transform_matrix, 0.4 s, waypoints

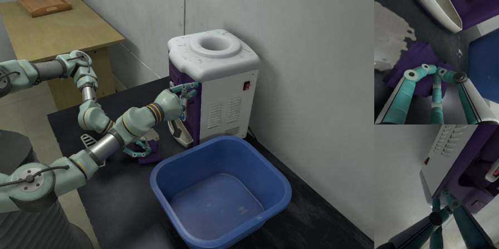R 633 390 307, 54 84 -2, -84 54 0, 30, tips 0 34 130, 13 12 156, -15 8 156. L 458 365 22, 78 11 -62, 61 9 79, 0, tips 0 5 147, 11 -3 147, -5 -2 145. Camera 783 -359 833, -17 74 -66, 97 23 0
right matrix: -0.013 -0.843 0.538 0.633 -0.018 0.538 0.842 0.390 -1.000 0.001 -0.022 0.307; gripper: 0.030; thumb: 0.000 0.034 0.130; index: 0.013 0.012 0.156; middle: -0.015 0.008 0.156
left matrix: -0.137 0.610 0.780 0.458 0.991 0.085 0.107 0.365 -0.001 0.787 -0.616 0.022; gripper: 0.000; thumb: 0.000 0.005 0.147; index: 0.011 -0.003 0.147; middle: -0.005 -0.002 0.145

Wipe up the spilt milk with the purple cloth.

right matrix: -0.017 -0.841 0.541 0.635 -0.027 0.541 0.840 0.394 -0.999 0.000 -0.032 0.304; index: 0.013 0.012 0.155; middle: -0.015 0.009 0.155
left matrix: -0.135 0.613 0.778 0.459 0.991 0.088 0.102 0.365 -0.006 0.785 -0.620 0.029; gripper: 0.037; thumb: 0.000 -0.023 0.127; index: -0.025 0.015 0.117; middle: 0.024 0.013 0.118
